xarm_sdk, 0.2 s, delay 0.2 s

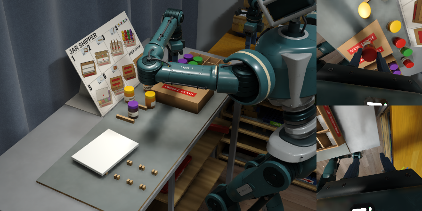R 383 -290 125, 0 0 -100, 26 -96 0, 60. L 451 146 169, 1 0 -100, 87 -49 1, 41. Base. Camera -685 1323 1120, 59 -57 -58, -70 -72 0
right.set_servo_cartesian([383.3, -290.0, 125.0, 179.8, 0.0, 15.4])
right.set_gripper_position(465)
left.set_servo_cartesian([450.6, 145.7, 169.1, 179.7, -0.1, 60.7])
left.set_gripper_position(317)
base.move(0.0, 0.0, 0.0)

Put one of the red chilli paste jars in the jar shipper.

right.set_servo_cartesian([383.2, -290.1, 125.0, 179.9, 0.0, 15.4])
left.set_servo_cartesian([457.2, 40.6, 169.6, 179.5, 0.0, 60.7])
left.set_gripper_position(281)
base.move(-0.1, 0.0, 0.0)
